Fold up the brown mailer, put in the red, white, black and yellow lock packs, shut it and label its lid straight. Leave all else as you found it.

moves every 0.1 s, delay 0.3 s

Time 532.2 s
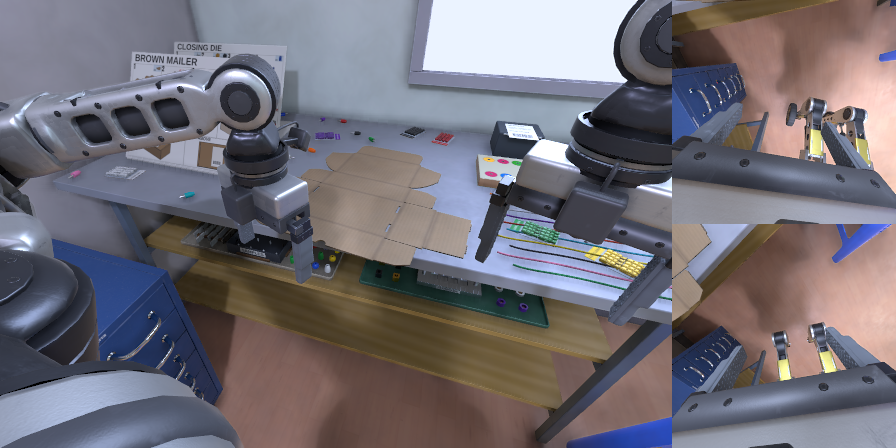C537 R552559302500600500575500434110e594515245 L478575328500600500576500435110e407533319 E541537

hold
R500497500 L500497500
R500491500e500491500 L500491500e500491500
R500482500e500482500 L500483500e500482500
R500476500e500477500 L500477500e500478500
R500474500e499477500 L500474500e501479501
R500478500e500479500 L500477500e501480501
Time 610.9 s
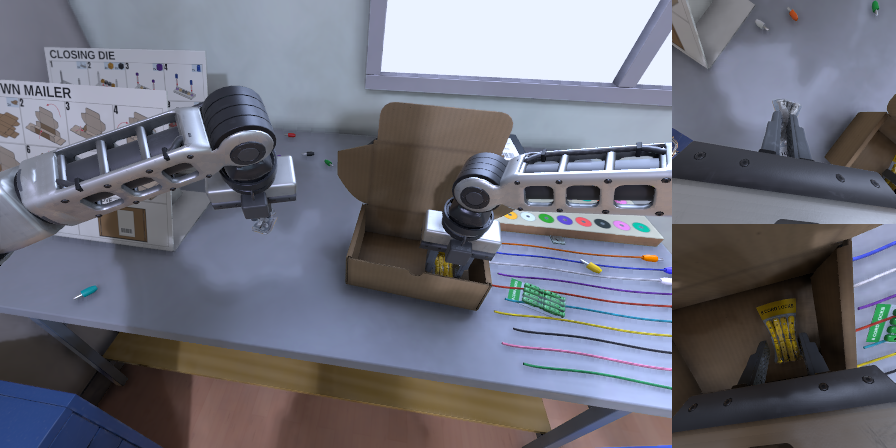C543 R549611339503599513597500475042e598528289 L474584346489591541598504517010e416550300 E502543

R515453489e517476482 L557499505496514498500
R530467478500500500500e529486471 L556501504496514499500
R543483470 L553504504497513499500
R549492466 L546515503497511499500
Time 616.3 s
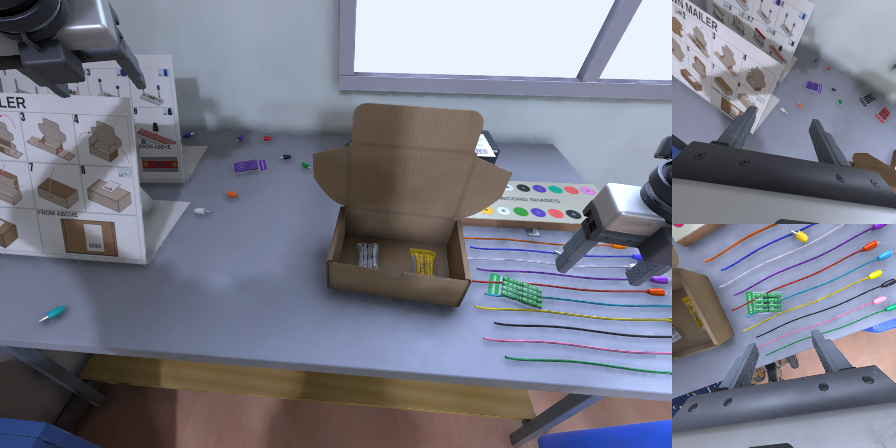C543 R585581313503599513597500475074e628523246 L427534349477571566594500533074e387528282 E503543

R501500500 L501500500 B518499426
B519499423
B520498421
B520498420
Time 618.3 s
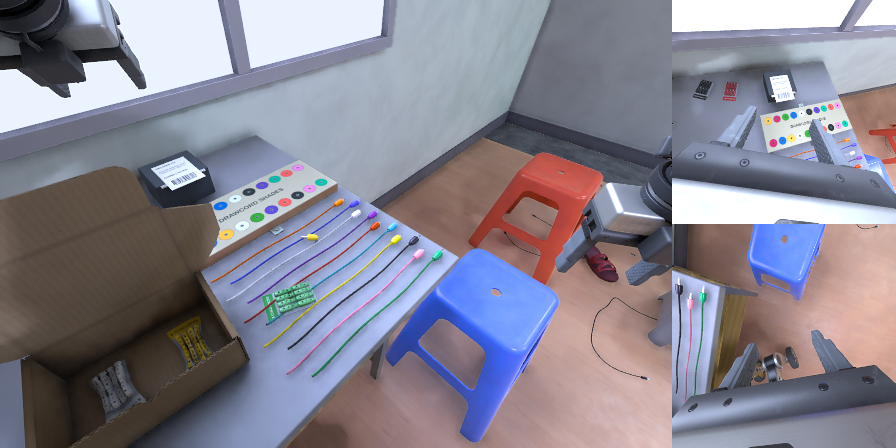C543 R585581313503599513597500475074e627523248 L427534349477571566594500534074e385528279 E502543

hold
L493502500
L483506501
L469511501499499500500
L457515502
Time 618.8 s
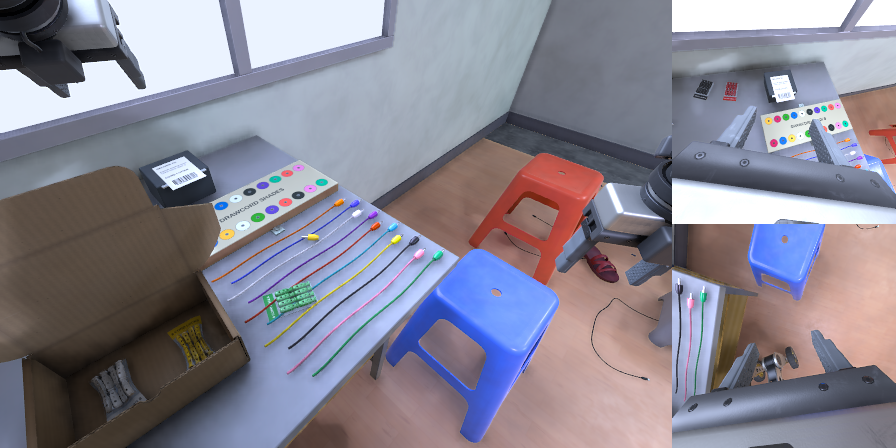C543 R585581313503599513597500475074e627523248 L427534349477571566594500533074e385529278 E503543

L448518502499499499500
L444520502
L444522503499498500500
L446524503
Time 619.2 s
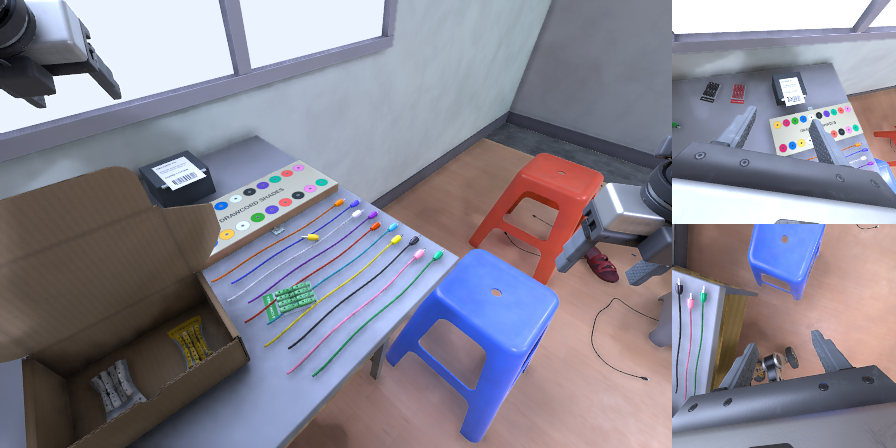C543 R585581313503599513597500475074e627523248 L411539350476572565594500534074e377531266 E502543

L448528503499499500500
L450532503
L453537504
L456540504499499500500
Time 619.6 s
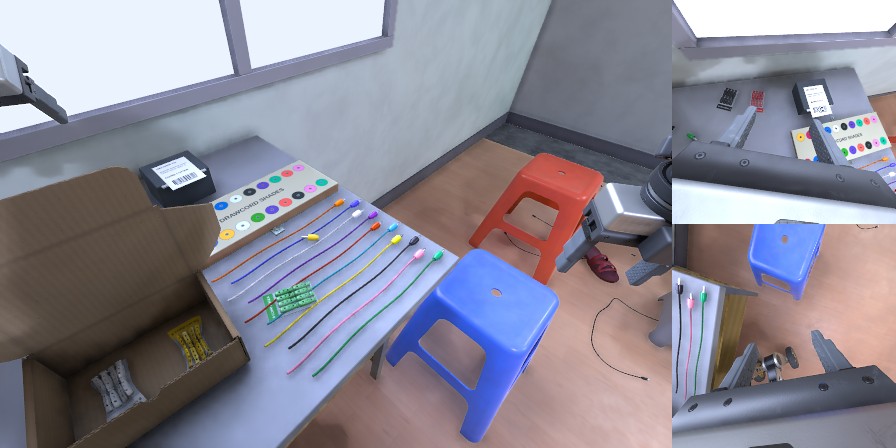C543 R585581313503599513597500475074e627523248 L387549351475573564593500536074e372532252 E502543

L459543504
L461544504499500499503
L461545504
L462545504499500500500
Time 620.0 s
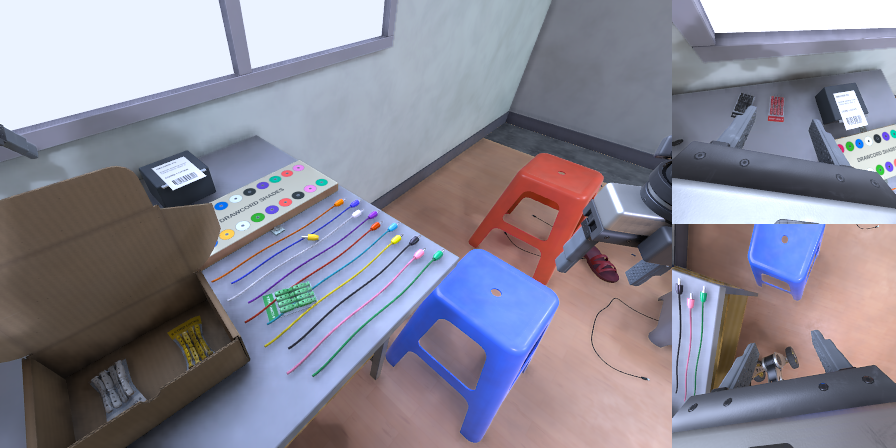C543 R585581313503599513597500475074e627523248 L367566353475574562593500537074e371533247 E502543

L465543504499500500500
L468538504
L476528503e503507514
L486518502
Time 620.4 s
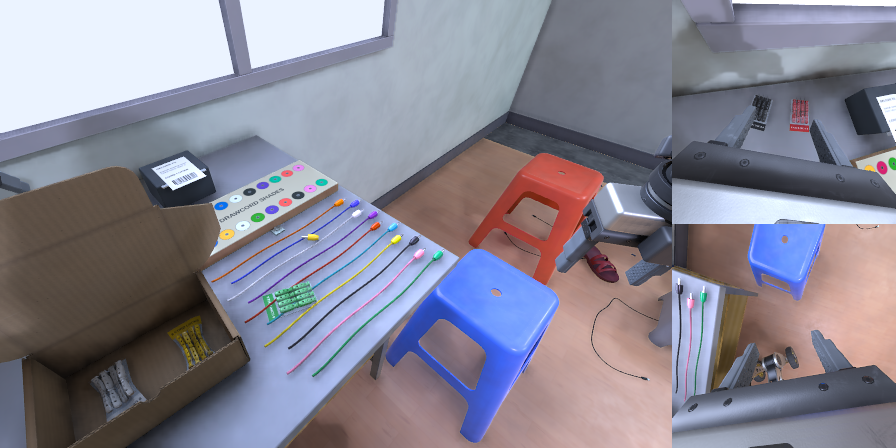C543 R585581313503599513597500475074e627523248 L350585354475575561593500537077e372537250 E502543

L494506501500500500500
L499503500
hold
hold
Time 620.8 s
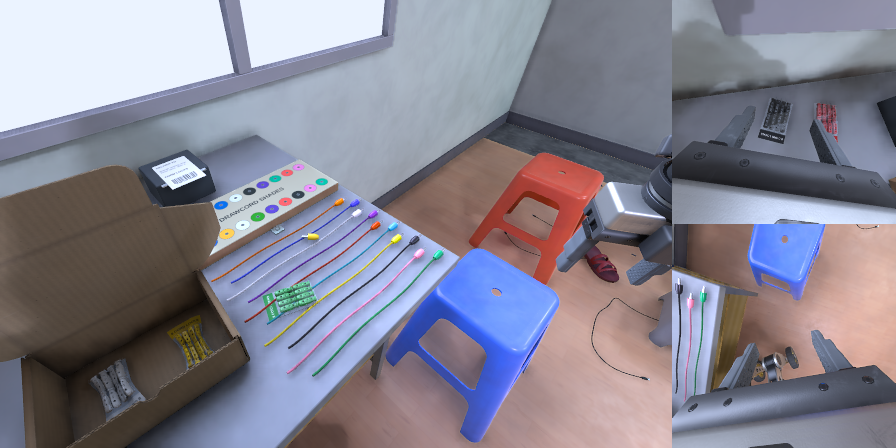C543 R585581313503599513597500475074e627523248 L341596356476575561593500537077e373539254 E502543

L499505502
L498512505500501500500
L497523508500502500500
L496530510500502500500
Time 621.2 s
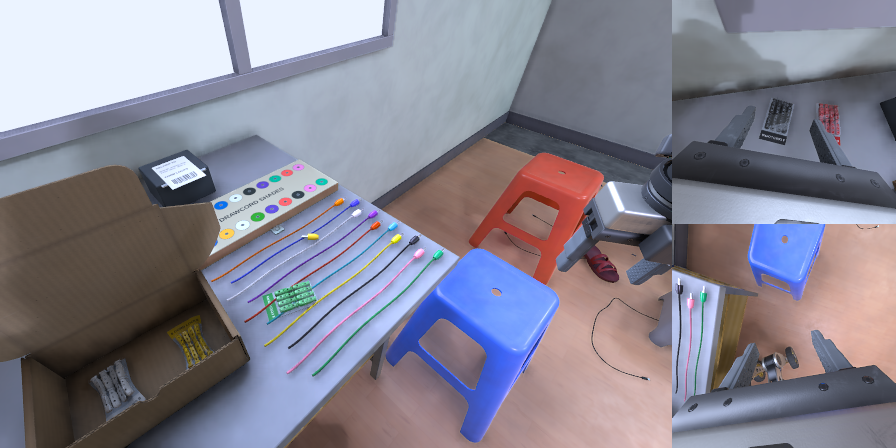C543 R585581313503599513597500475074e627523248 L341596356476575561593500537077e373539255 E502543

L496529508500502500500
L497524505
L498518502
L500513501
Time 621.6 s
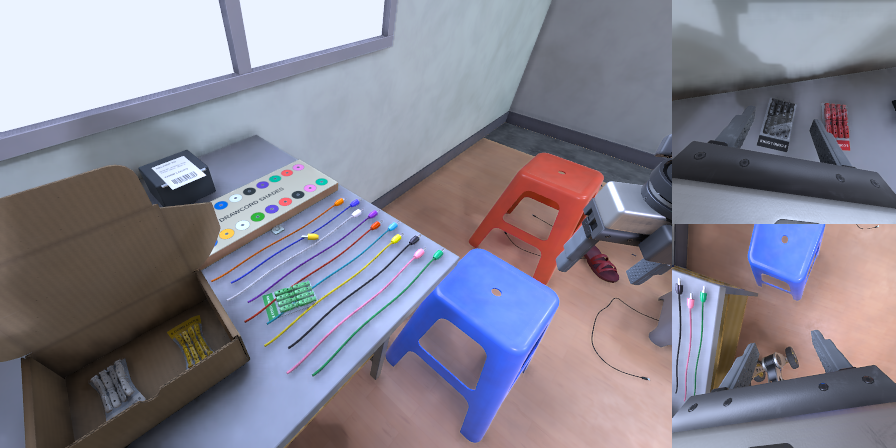C543 R585581313503599513597500475074e627523248 L339607359478576562594500534077e376545261 E502543

L500507500
hold
hold
L500501500500500500460
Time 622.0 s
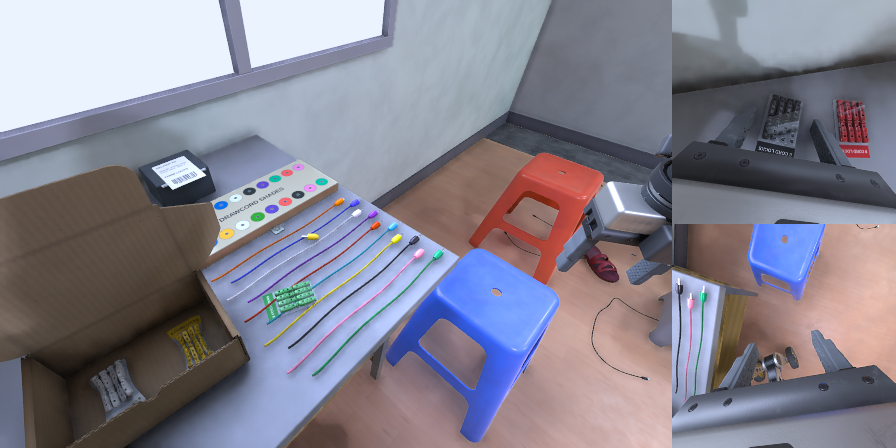C543 R585581313503599513597500475074e627523248 L339614360478575562594500534077e378548264 E502543

L500501500500500500460
L500501500500500500460
L500501501499500500490
L500501501499500500490
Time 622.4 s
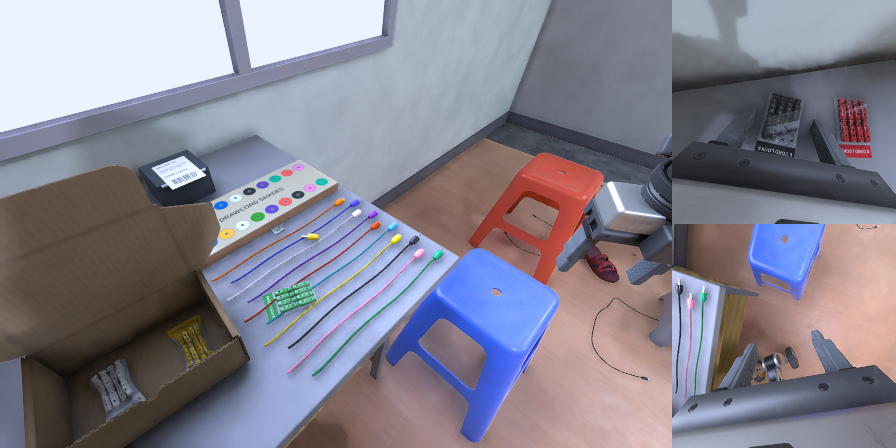C543 R585581313503599513597500475074e627523248 L338614360478575562594500534049e378548264 E502543

L499501500500500500490
L500501500500500500491
L500501500500500500490
L500501500500500500490
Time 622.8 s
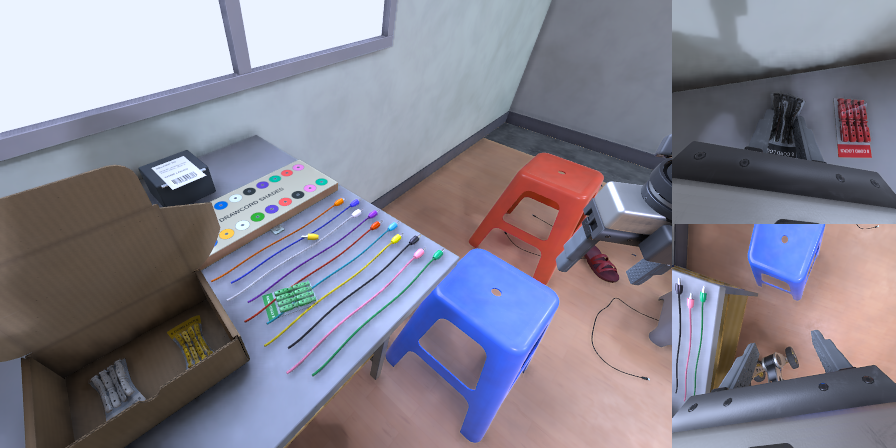C543 R585581313503599513597500475074e627523248 L338614360478576562594500534019e378549264 E502543

L499501500500500500492
hold
L500502499
L500501499
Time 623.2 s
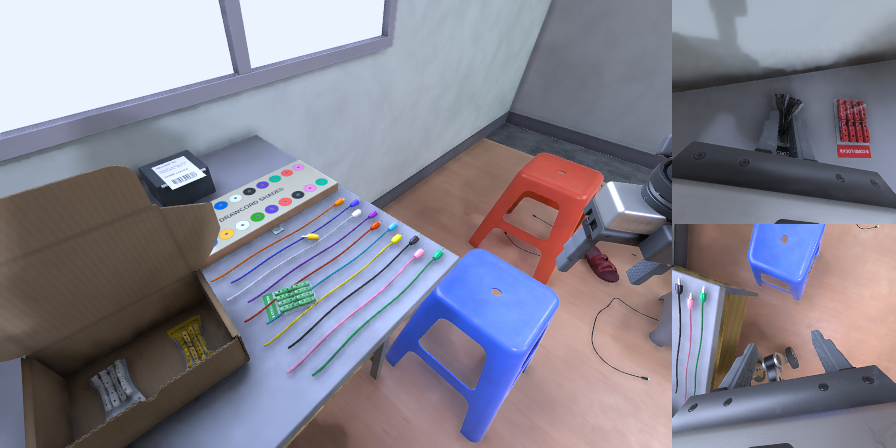C543 R585581313503599513597500475074e627523248 L338614360478575562594500534012e378548264 E502543

L499496500
L500488499499500500505
L503475492
L507465484499499500500
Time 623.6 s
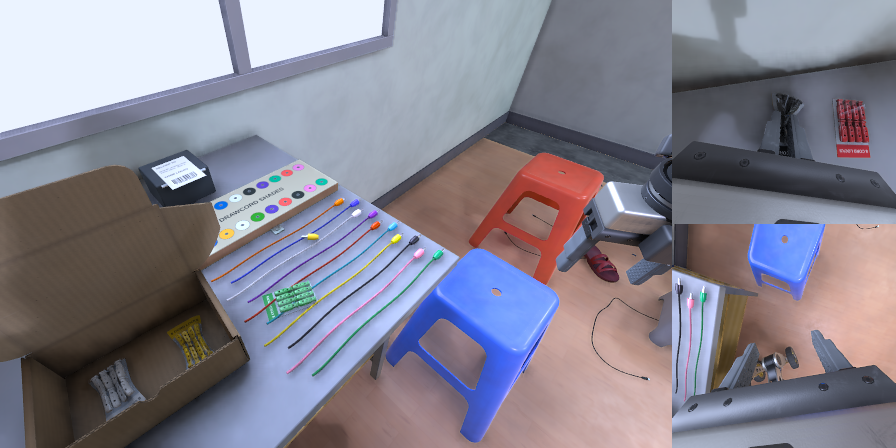C543 R585581313503599513597500475074e627523248 L339613360478575562594500533011e378548264 E502543

L510464476498499499500
L512469473498499499500
L509478478
L506486487499500499500
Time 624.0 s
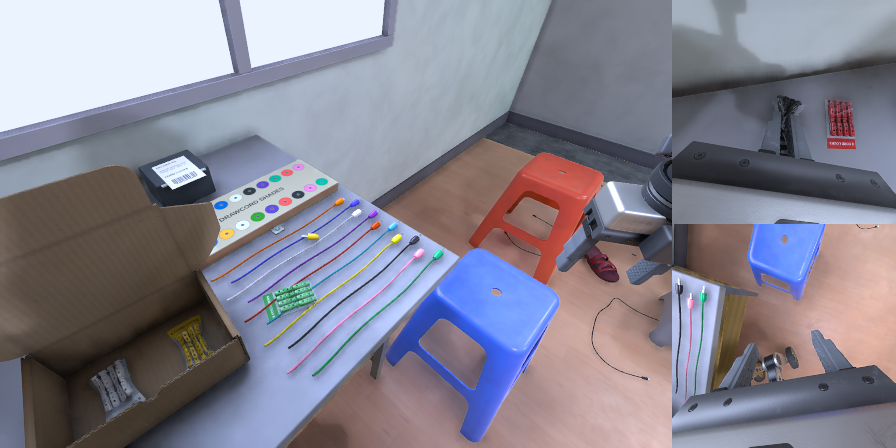C543 R585581313503599513597500475074e627523248 L341602355477576561594500534010e373540254 E502543

L503494495
L501498498
hold
hold
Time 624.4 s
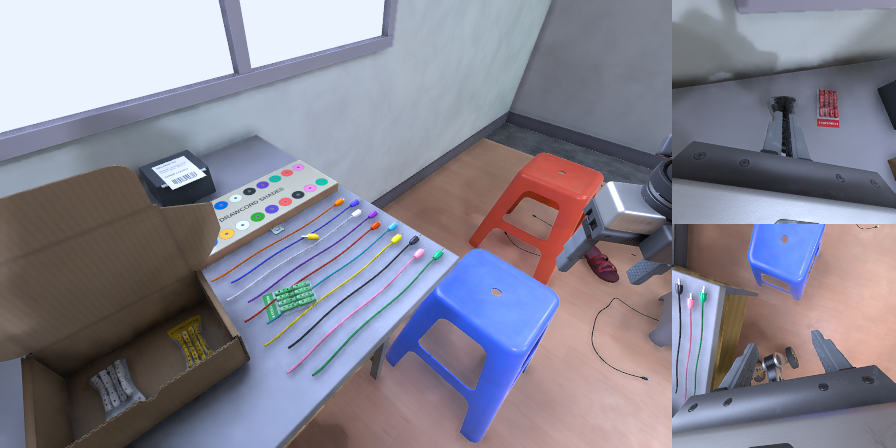C543 R585581313503599513597500475074e627523248 L344593347478578559594500535007e371535246 E502543

L502496494499499500505
L505489486497499500500
L509479474495499500500
L512472463494498500500
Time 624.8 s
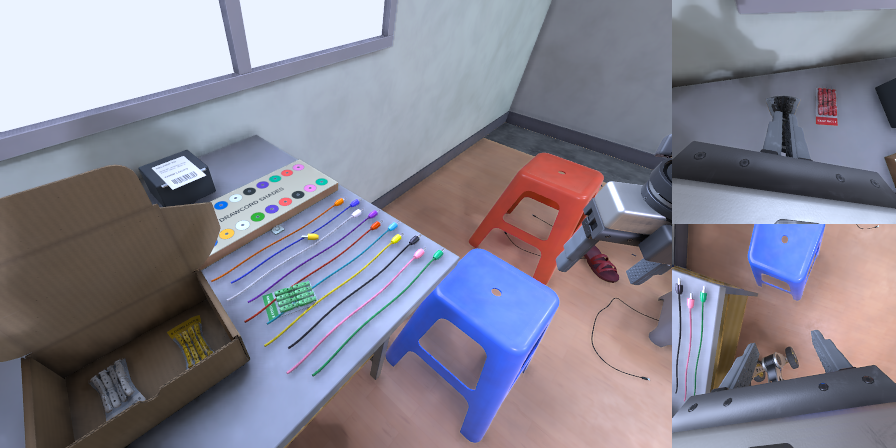C543 R585581313503599513597500475074e627523248 L344593347478578559594500535007e370534245 E502543

L513468457493498500500
L514467455492498500500
L516468453490497500500
L518471451488497500500
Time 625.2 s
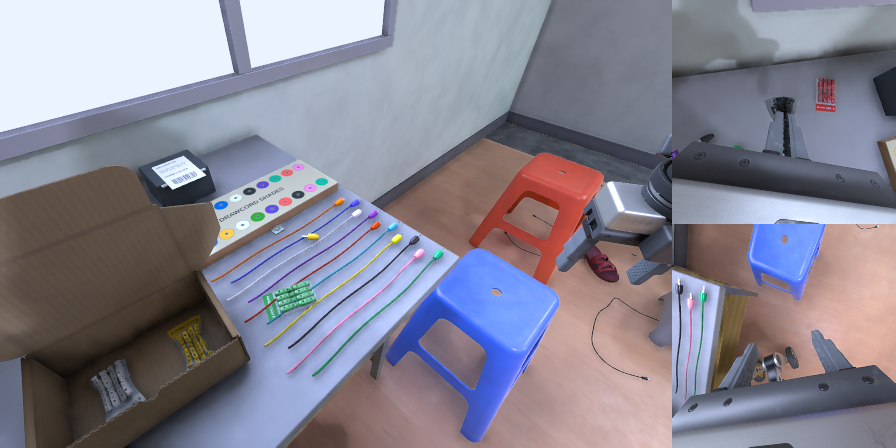C543 R585581313503599513597500475074e627523248 L348583334476582552593503538005e370526232 E502543

L519476448485497499500
L521481446483496498500e506490477
L524485444480495498500e505493483
L526488444478494498500
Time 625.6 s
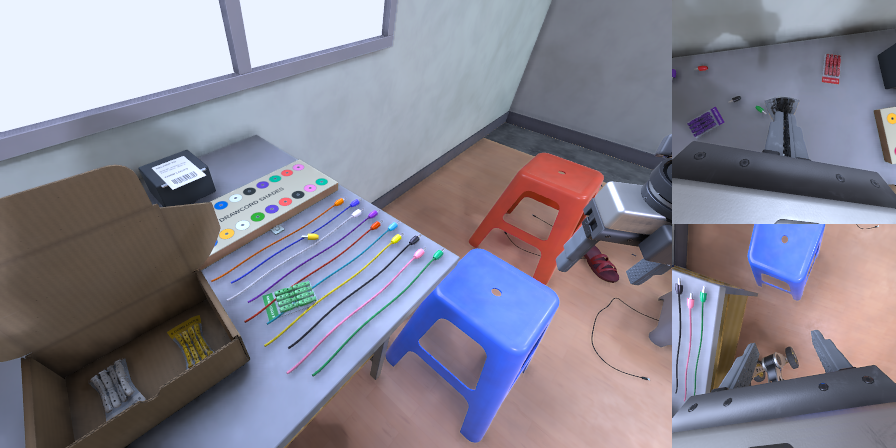C543 R585581313503599513597500475074e627523248 L355570313474589538591510540005e372519219 E502543

L529490445477494497500
L534492448478495496500
L542495455480495493500e506481498
L550498464481495491500e507470505
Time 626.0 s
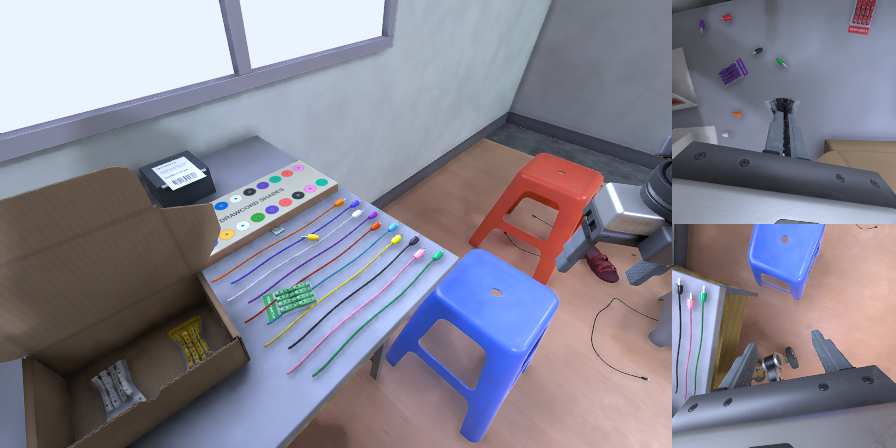C543 R585581313503599513597500475074e627523248 L366564289474596509588520543005e374516212 E502543

L556502475483496489500e506468515
L560505485486496488500e500482522
L561508493490496488500
L561510500494496489500
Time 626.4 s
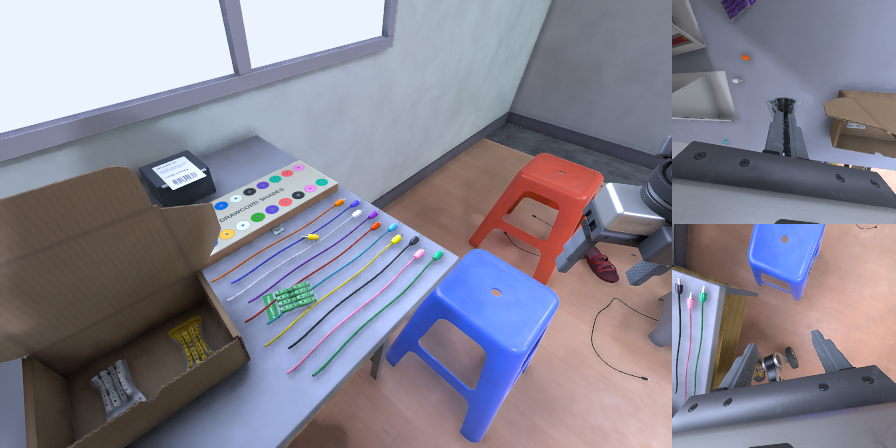C543 R585581313503599513597500475074e627523248 L385562271484597480587524543005e377505214 E502543

L556513511500495492500e483539541
L551516522505495494500e484558549
L543518529509496496500
L536518533511496498500e502571551
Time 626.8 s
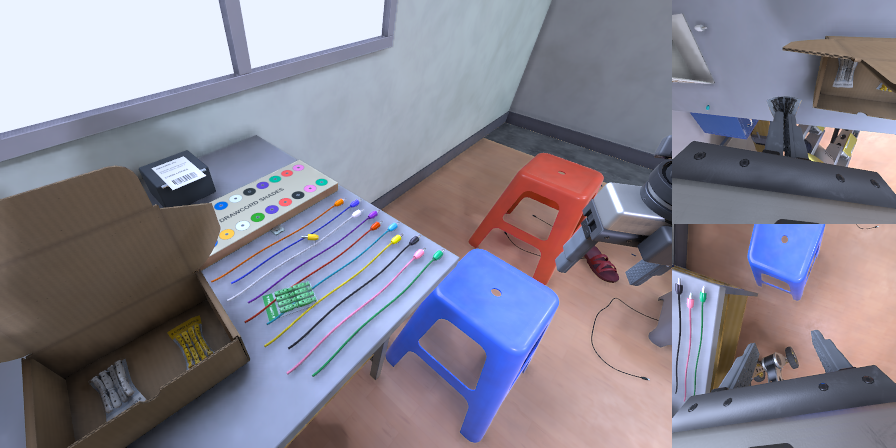C543 R585581313503599513597500475074e627523248 L410566269499595468588516545005e372512228 E503543

L532520536513495500500e511556547
L529526539515495503500e514536540
L523535539515494505500e513525530
L513543536514493506500e512524518
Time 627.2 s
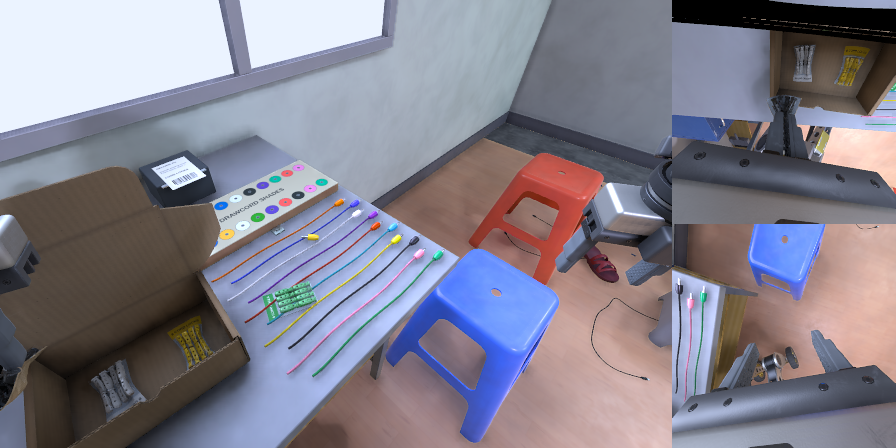C543 R585581313503599513597500475074e627524248 L428574282505598481585506552005e372541251 E502543

L504549529512494506500
L499553519509497506500
L497549510507499505500
L497538504505500504500
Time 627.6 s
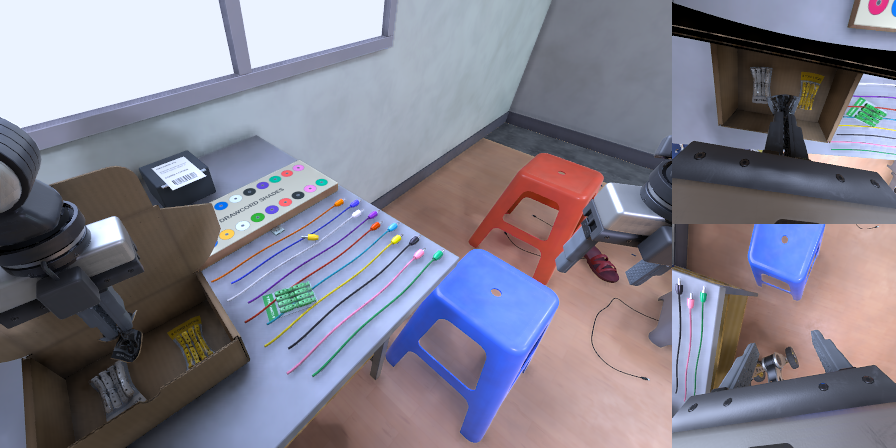C543 R585581313503599513597500475074e627523248 L436590298498600502579501561005e378552260 E502543

L498528500503500502500
L499520499502500501500
L499513500501500501500
L499508499
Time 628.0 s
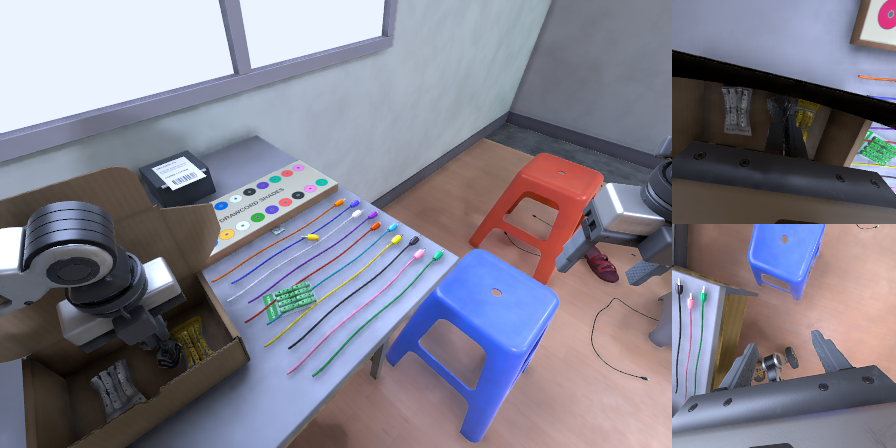C543 R585581313503599513597500475074e627523248 L435608303491599511578500562005e379558258 E502543

hold
hold
hold
L499504499499500500537
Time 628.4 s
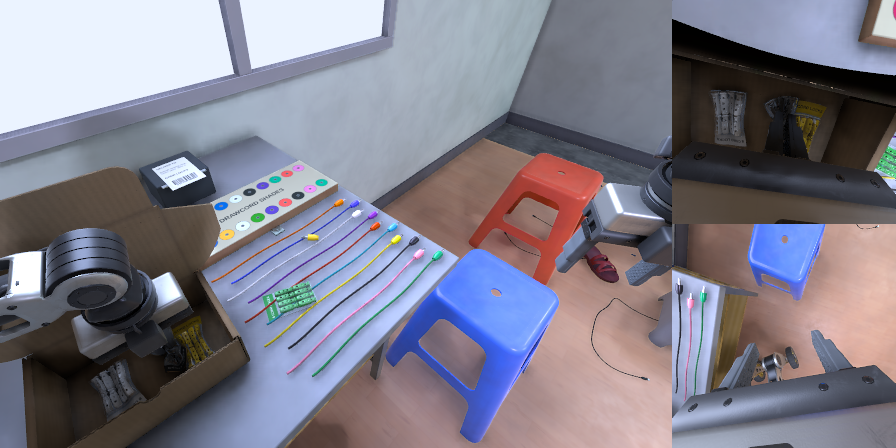C543 R585581313503599513597500475074e627523248 L435612303490599513578499562005e379559258 E502543

hold
hold
hold
L499497499499500500500
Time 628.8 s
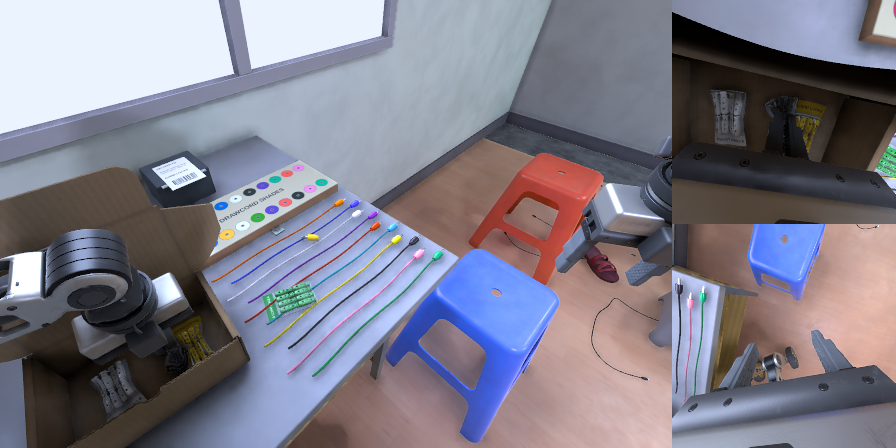C543 R585581313503599513597500475074e627523248 L435612303490599513578500562031e379559257 E502543

L500490499498500499500
L501478499497500498532
L501466498496500497500
L501455494494501496500
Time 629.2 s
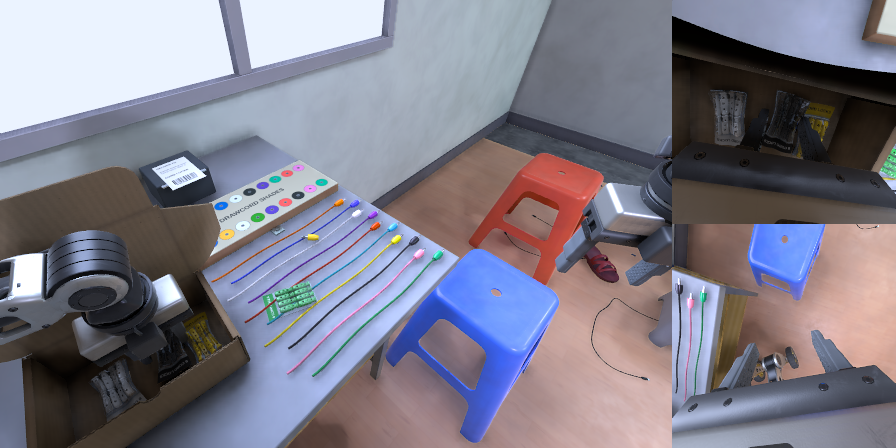C543 R585581313503599513597500475074e627523248 L435612302491599512578500562042e379559258 E502543

L501448486492503495500
L497446476490505494500
L491449466488506493500
L481457459485507494500
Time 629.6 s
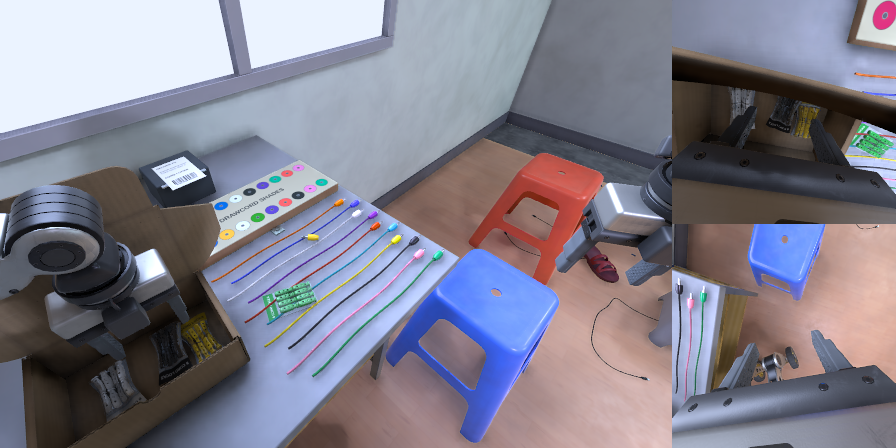C543 R585581313503599513597500475074e627523248 L436595300496600505579500562074e378553260 E502543

L470467455483506496500
L460474455483506499500
L454477458484505501500e496438440
L449480467489505503500e506443442
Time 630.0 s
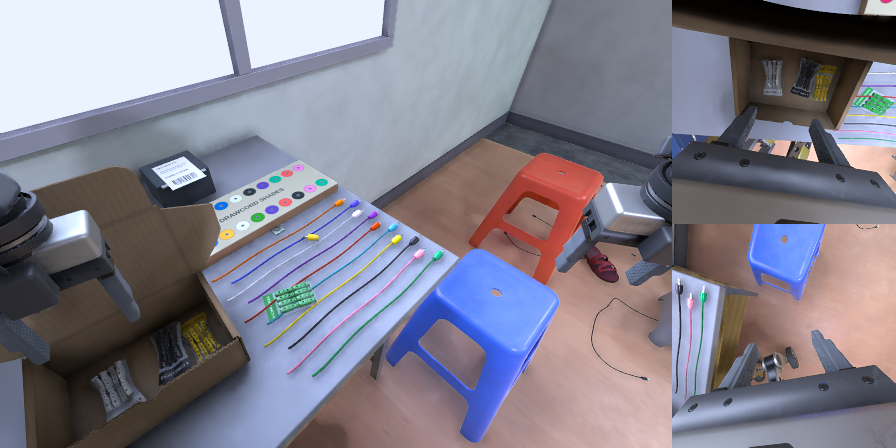C543 R585581313503599513597500475074e627523248 L430575285504599486584504553074e371536248 E502543

L442484481496504506500e515446447
L437488494503504509500e521451457
L434492506508505512500e518468468
L435495517513505513500
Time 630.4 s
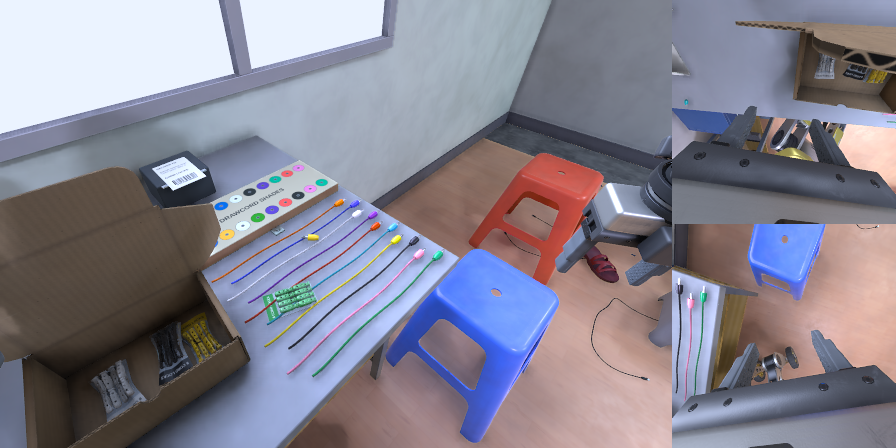C543 R585581313503599513597500475074e627523248 L410566269500595468588515545074e373511223 E502543

L439497529517505512500
L448500541519505509500
L462504554521506506500
L473506563523507503500
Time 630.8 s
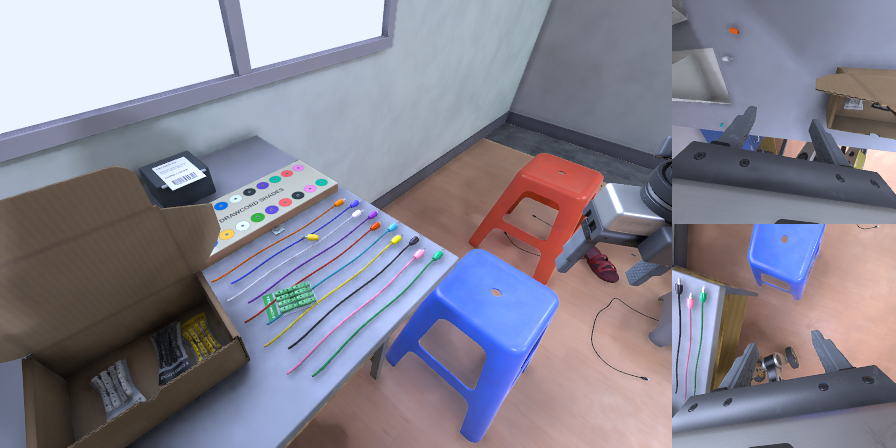C543 R585581313503599513597500475074e627523248 L382562273483597483588523543074e379502212 E502543

L480507567523507502500
L484509568522507501500
L488512568520507501500
L491517565518506500503
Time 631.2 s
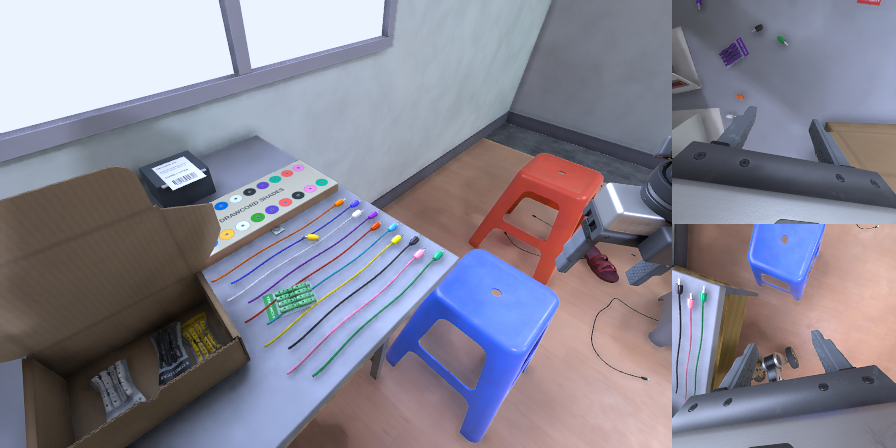C543 R585581313503599513597500475074e627523248 L367563297477596515590515541074e374509218 E502543

L495522561514506500500
L498527557510506500500
L501531554508505500500
L503533552507504500504
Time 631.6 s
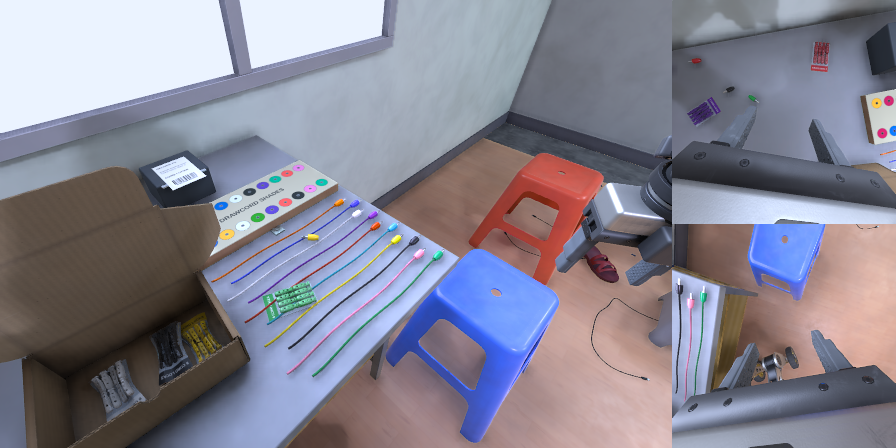C543 R585581313503599513597500475074e627523248 L361569324479588542594505535077e370521231 E502543

L503533552506504500500
L504533551506504501500
L504533550505504501500
L504528543505504500503e517525536
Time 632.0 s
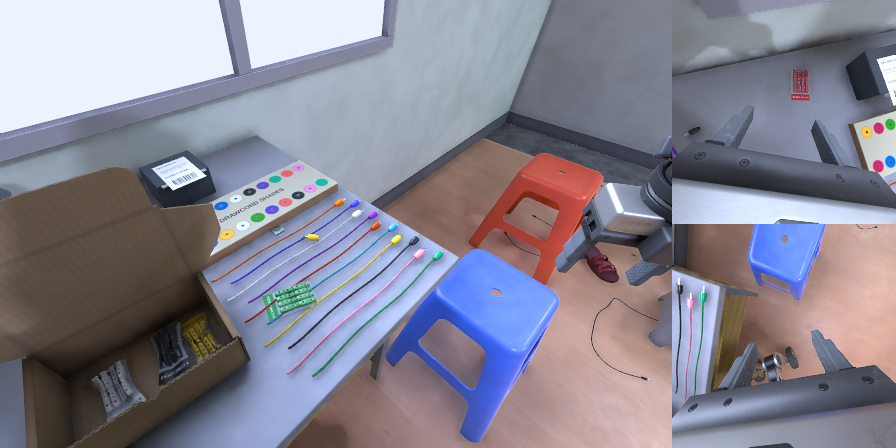C543 R585581313503599513597500475074e627523248 L361582347483583552596502528081e371538248 E502543

L504520531
L502511518502501500500
L502506508
hold
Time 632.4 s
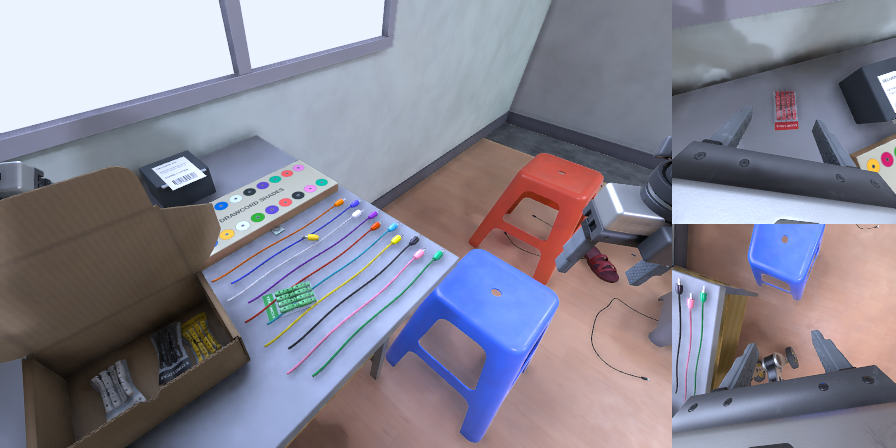C543 R585581313503599513597500475074e627523248 L362594366486580559597500523084e378548263 E502543

hold
hold
hold
Le498493500
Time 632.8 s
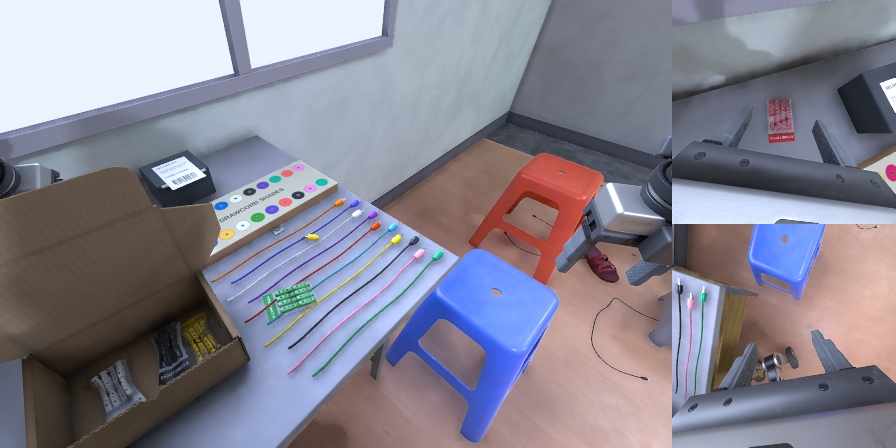C543 R585581313503599513597500475074e627523248 L363596369487579560598500522084e379550265 E502543

Le497488500
Le497486500
hold
Le498489501
hold
